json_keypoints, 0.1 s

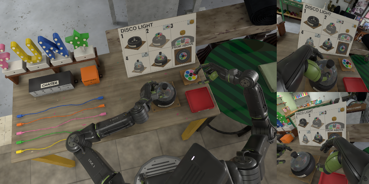R 498 -226 175, 2 77 -64, 100 -1 1, 42, tips 15 18 124, 23 75 125, 6 75 125, -10 40 66, -22 39 60. L 490 -26 149, 20 -76 -61, -97 -26 1, 32, tips 15 -14 124, 15 -79 125, 6 -44 75, -10 -40 66, -21 -39 60. Base. Camera 81 135 1084, 41 -5 -91, -21 -98 -4
{"right": {"points": [496.2, -318.3, 251.4, 467.2, -225.5, 174.6, 529.0, -226.3, 175.2], "thumb": [15.2, 18.4, 124.2], "index": [23.4, 75.0, 125.3], "middle": [6.1, 75.3, 124.9], "ring": [-9.9, 40.2, 66.0], "little": [-21.5, 39.1, 59.6]}, "left": {"points": [466.2, 65.8, 222.2, 465.1, -32.6, 148.8, 515.2, -19.2, 148.4], "thumb": [15.1, -14.4, 124.1], "index": [15.0, -79.0, 125.4], "middle": [6.1, -43.6, 74.5], "ring": [-9.8, -40.2, 66.1], "little": [-21.3, -39.1, 59.6]}, "base": [0.0, 0.0, 0.000]}

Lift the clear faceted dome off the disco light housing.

{"right": {"points": [496.2, -318.4, 251.4, 467.3, -225.5, 174.7, 529.0, -226.4, 175.3], "thumb": [15.3, 18.1, 124.3], "index": [23.4, 75.2, 125.3], "middle": [6.0, 75.5, 124.9], "ring": [-10.0, 40.4, 65.2], "little": [-21.3, 39.2, 60.0]}, "left": {"points": [468.3, 61.1, 220.1, 470.0, -36.6, 146.8, 514.4, -24.7, 146.4], "thumb": [15.1, -20.4, 124.1], "index": [15.0, -74.0, 125.4], "middle": [6.1, -43.6, 74.8], "ring": [-9.9, -40.2, 66.3], "little": [-20.7, -39.1, 59.7]}}
